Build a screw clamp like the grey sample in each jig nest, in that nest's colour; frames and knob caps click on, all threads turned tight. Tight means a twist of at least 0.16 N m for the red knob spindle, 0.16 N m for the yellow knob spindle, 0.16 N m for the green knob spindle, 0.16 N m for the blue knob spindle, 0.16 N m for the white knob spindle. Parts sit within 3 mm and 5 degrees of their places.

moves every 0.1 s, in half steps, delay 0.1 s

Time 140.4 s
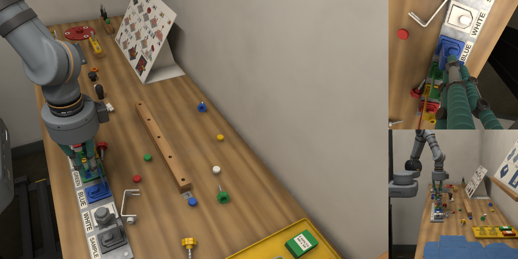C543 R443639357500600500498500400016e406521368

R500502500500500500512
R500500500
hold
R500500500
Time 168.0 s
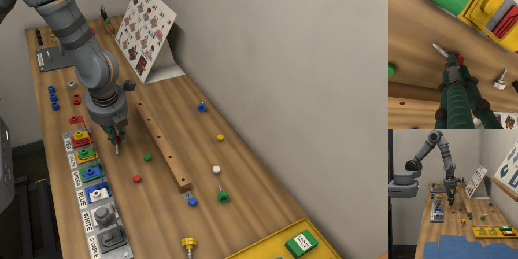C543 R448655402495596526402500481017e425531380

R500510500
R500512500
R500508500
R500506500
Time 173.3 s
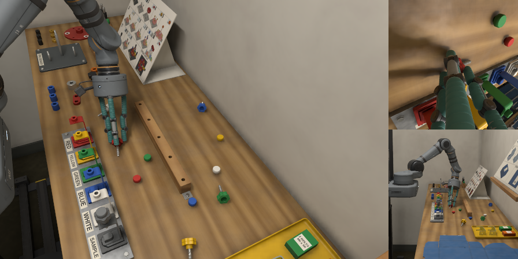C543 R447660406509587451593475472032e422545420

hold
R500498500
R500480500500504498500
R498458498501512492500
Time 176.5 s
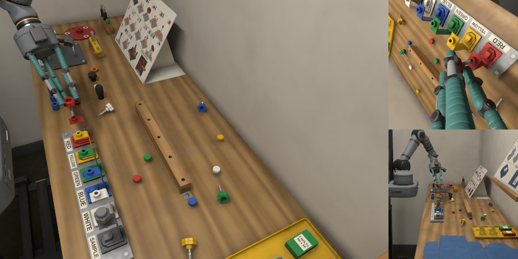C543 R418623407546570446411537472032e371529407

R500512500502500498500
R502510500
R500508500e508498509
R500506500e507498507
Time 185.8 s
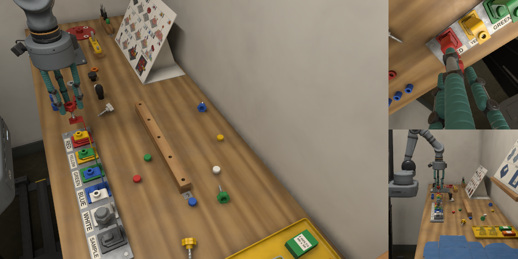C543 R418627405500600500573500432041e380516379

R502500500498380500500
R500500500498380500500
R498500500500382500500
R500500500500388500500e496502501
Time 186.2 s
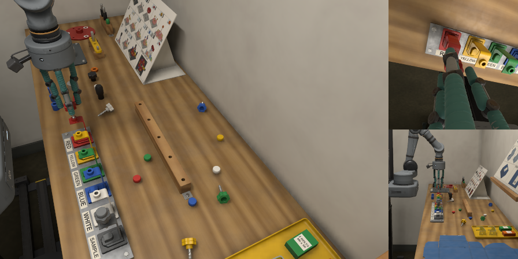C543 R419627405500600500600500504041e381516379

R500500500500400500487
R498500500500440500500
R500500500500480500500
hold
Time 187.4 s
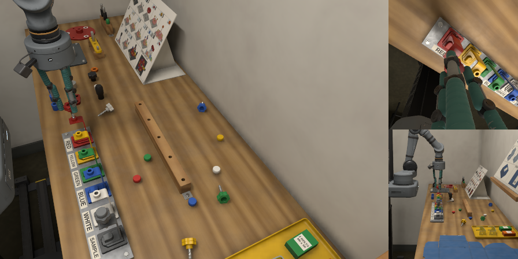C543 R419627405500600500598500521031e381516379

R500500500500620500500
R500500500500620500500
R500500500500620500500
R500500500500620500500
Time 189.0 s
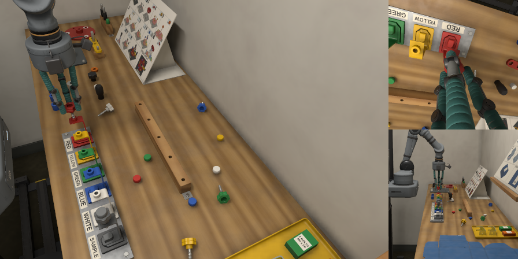C543 R419628406500600500402500521031e380517380

R500500500500598500510
R500500500500562500509
R500500500500526500500
hold
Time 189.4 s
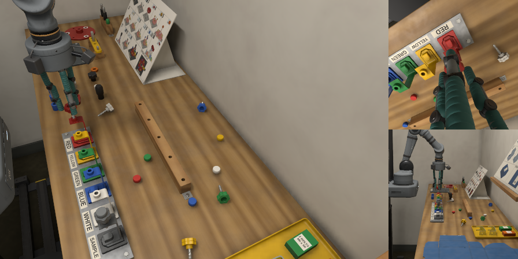C543 R419628405500600500439500579040e380517380

hold
hold
hold
R500500500500458500500
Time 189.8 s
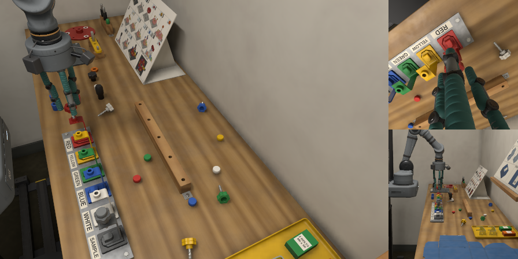C543 R419628406500600500440500580040e380517380

R500500500500414500500e494506499
R500500500500390500500
R498500498500384500500
R500500500500380500500
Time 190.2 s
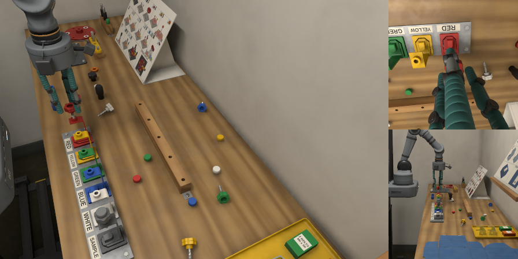C543 R418628405500600500404500529040e380518380

R502502500500380500500
R500500500500380500500
R500498500500382500500
R500500500500380500500
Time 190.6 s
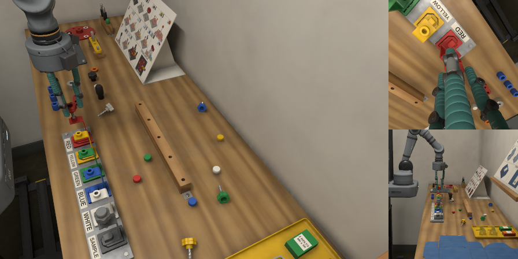C543 R419628405500600500417500444040e380518380

R500502500500380500500
R500500500500380500500
R500500500500380500500
R500500500500380500500
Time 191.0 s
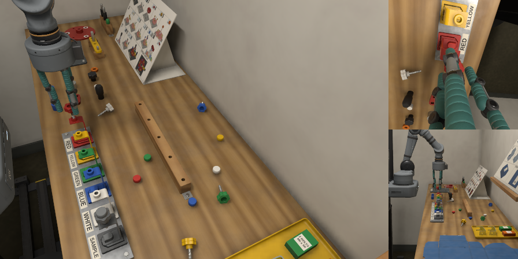C543 R419628406500600500493500400040e380517380

R500500500500380502500
R500500500500380502500
R500500500500380500500
R500500500500380500500e498502502
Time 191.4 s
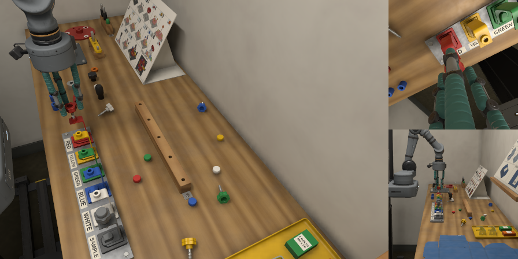C543 R419628405500600500573500432040e381517379

R500500500498380500500
R498500498500380500500
R502500500500382500500
R502500500500388500500
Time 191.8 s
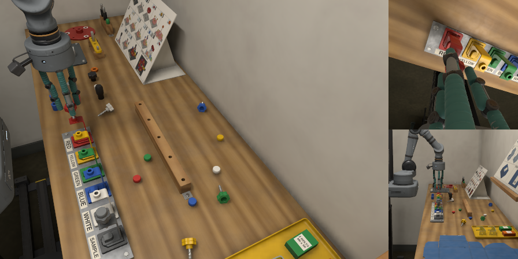C543 R419628405500600500597500525040e381516379

R500500500500402500487
R498500500500438500500
hold
hold
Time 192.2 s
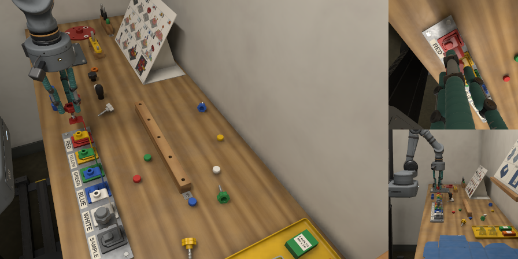C543 R419628405500600500574500567032e382516379

hold
hold
R500500500500508500494
R500500500500542500500
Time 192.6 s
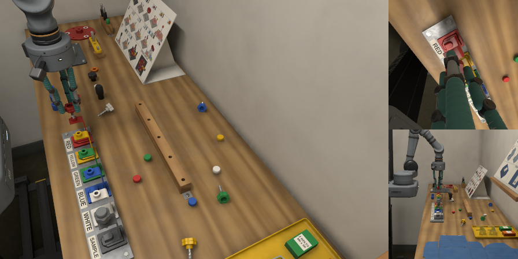C543 R419628405500600500575500566031e382516379

R500500500500580500500
R500500500500606500500
R500500500500616500500
R500500500500620500500
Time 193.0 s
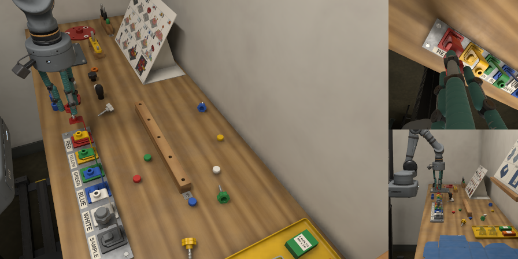C543 R419628406500600500599500510031e381516379

R500500500500620500500
R500500500500620500500
R500500500500620500500
R500500500500620500500
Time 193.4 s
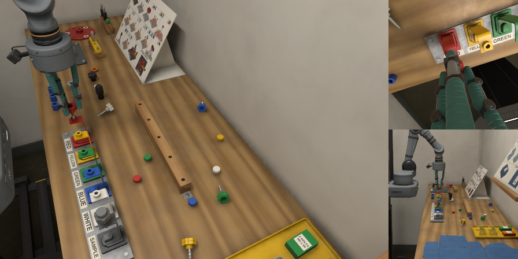C543 R419629406500600500571500429031e381517380

R500500500500620500500
R500500498500620500500
R500500498500620500500
R500500500500618500500
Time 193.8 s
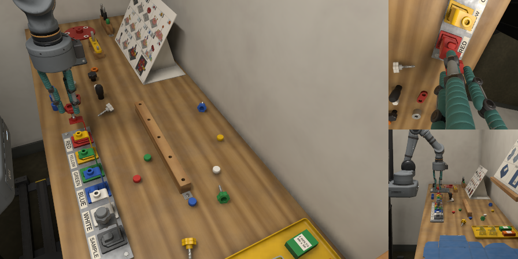C543 R419629405500600500489500401031e381517380

R500500500500620500500
R498500500500620500500
R498500500500620498500
R500500500500620500500
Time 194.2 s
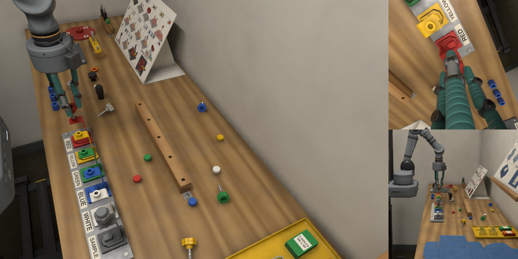C543 R419629405500600500416500446031e381517380

R500500500500620500500
R500500500500620500500e494508501
R500500500500618500500
R498500500500612498500
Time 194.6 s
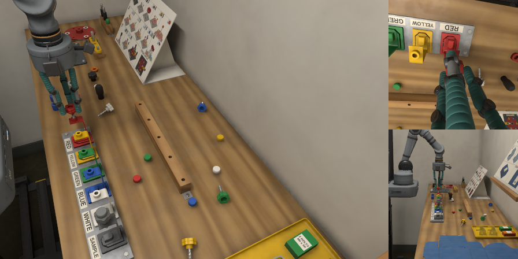C543 R419629405500600500405500532031e380518380

R500500500500598500510
R502500500500562500508
R500500500500526500500
hold
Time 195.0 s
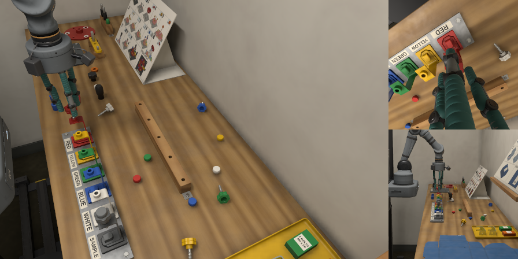C543 R419629405500600500439500579040e380518380

hold
hold
hold
hold
R502500500500458500500
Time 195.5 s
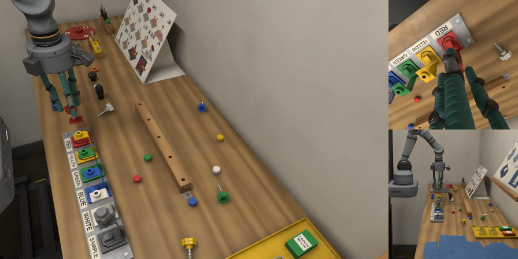C543 R418629406500600500440500580040e380518380

R502500500500414500500
R500500500500392500500
R500500500500384500500
R500500500498380500500
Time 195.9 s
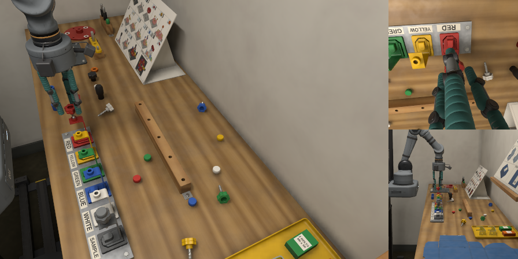C543 R419629405500600500404500529040e380518380

R500500500498380500500
R500500500500380500500
R500500500500380502500
R500500498500380502500
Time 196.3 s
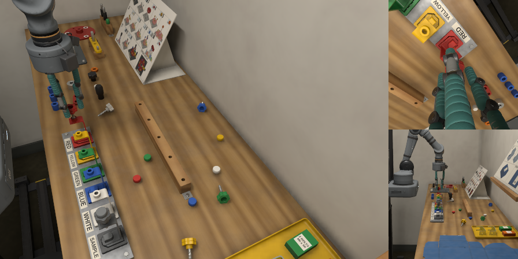C543 R419629406500600500417500444040e381517380

R500500500500380500500e496504499
R500500500500380500500
R498500498500380500500
R500500500500380500500
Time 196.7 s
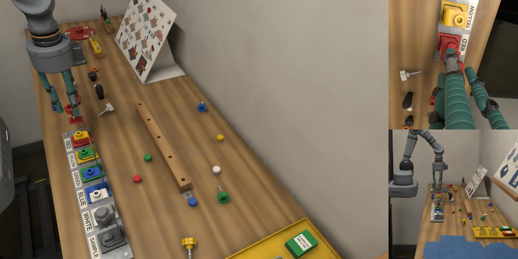C543 R418629405500600500492500400040e381518380

R502500502500380500500
R500500500500380500500
R498500500498380500500
R500500500498380500500
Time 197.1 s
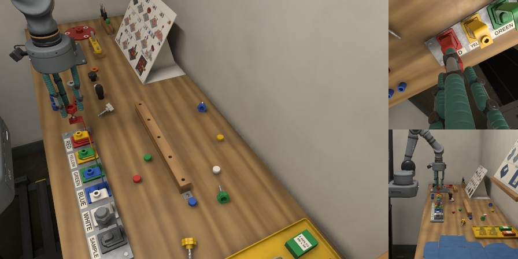C543 R418629405501600500580499441040e381517380

R502500500500380502500
R502500500500380502500
R500502500500382500500e500500502
R500500500500386500500
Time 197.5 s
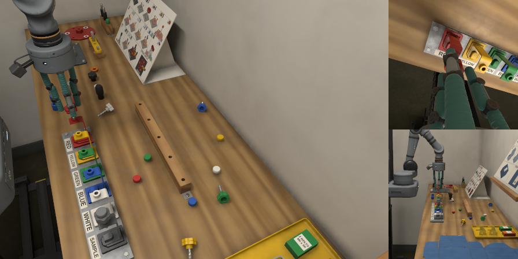C543 R419629405500600500599500515040e382516380

R498500500500402500488
R500500500498440500500
R502500500500478500500
hold
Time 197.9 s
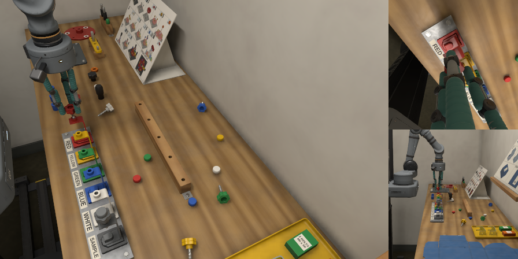C543 R419629405500600500574500567031e382516380

hold
R500500500500500500495
R500500500500508500500
R500500500500542500500
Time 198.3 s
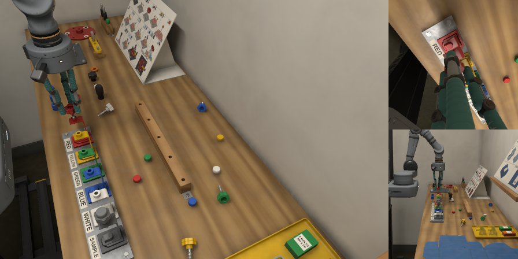C543 R419629405500600500575500566030e382516380

R500500500500580500500
R500500500500606500500
R500500500500616500500
R500500500500618500500
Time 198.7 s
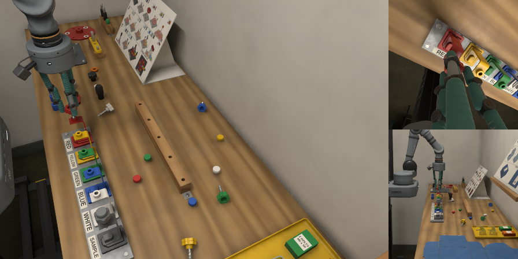C543 R419629405500600500599500510030e382517380

R500500500500618500500
R500500500500620500500
R500500500500622500500
R500500500500620500500
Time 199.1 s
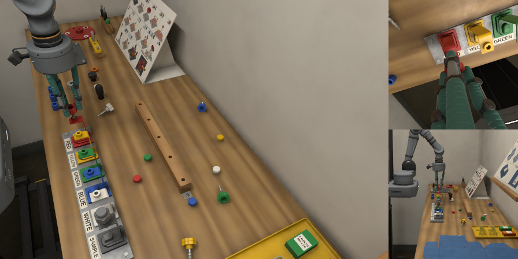C543 R419630405500600500570500429030e382517380

R500500500500618500500
R500500500500618498500
R498500500500620498500
R500500500500620500500
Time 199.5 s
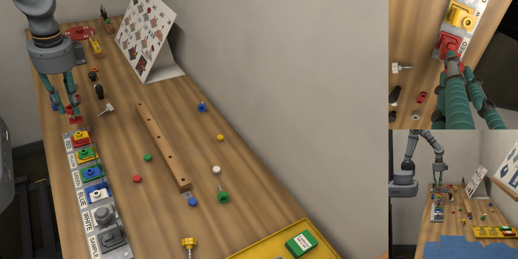C543 R419630406500600500478500402030e382517381

R500500500500620500500
R500500500500620500500
R500500498500618500500
R500500498500620500500
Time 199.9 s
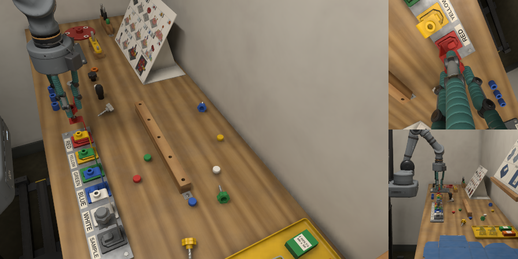C543 R419630405500600500410500455030e382517381

R500500500500620500500e494504499
R500500500500620500500
R498500500498618498500
R500500500498612500500
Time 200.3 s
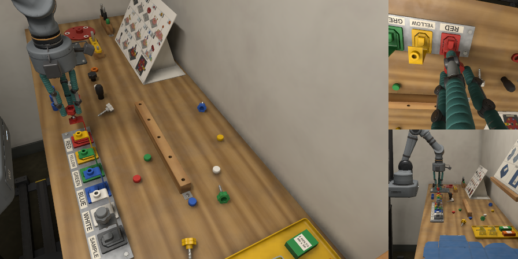C543 R419630405500600500409500542030e381518381

R500500500500600500510
R500500498500564500500
R500500498500526500500
R500500500
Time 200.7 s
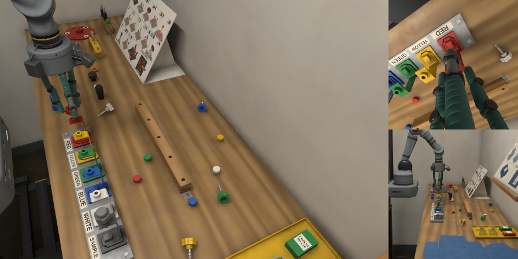C543 R419630405500600500439500580040e381518381

hold
hold
hold
hold
R500500502500458500500
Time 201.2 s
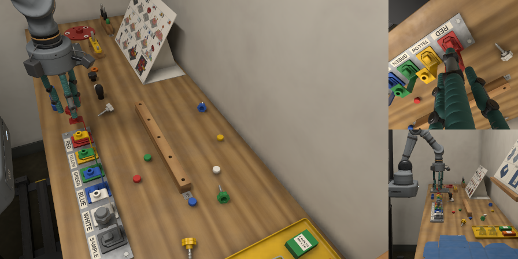C543 R419630405500600500440500580040e381518381

R500500500500414500500
R500500500500392500500
R500500500500384500500
R500500500500380500500e498504500
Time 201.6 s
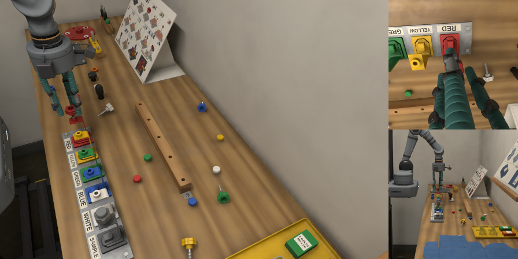C543 R419630405500600500402500519040e381518381

R500500500500380500500
R498500498500380500500
R500500500500380500500
R502500502500380500500
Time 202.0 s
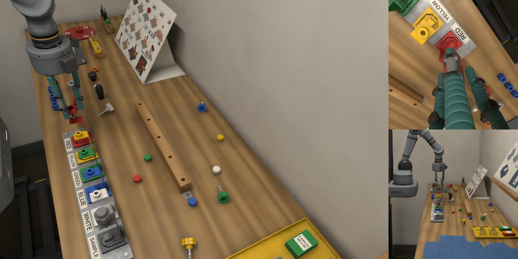C543 R419630405500600500424500435040e381518381

R500500500500380500500
R500500498500380500500
R502500500500380500500
R502500500500380500500
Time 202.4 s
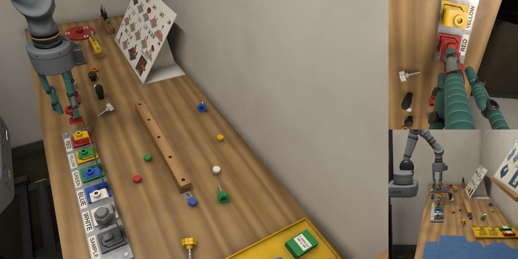C543 R419630405500600500493500400040e381517381

R500500500498380500500
R498500500498380500500
R498500500500380500500
R500500500500382502500e500502500
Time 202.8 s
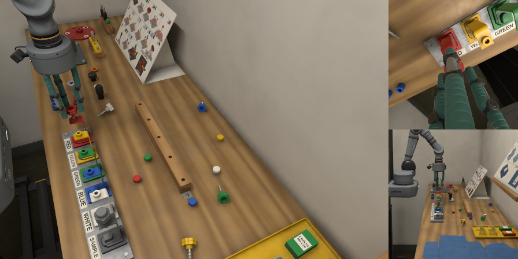C543 R418630405500600500574499432040e382517381

R502500500500380502500
R500500500500380500500
R500500500500382500500
R500500500500388500500
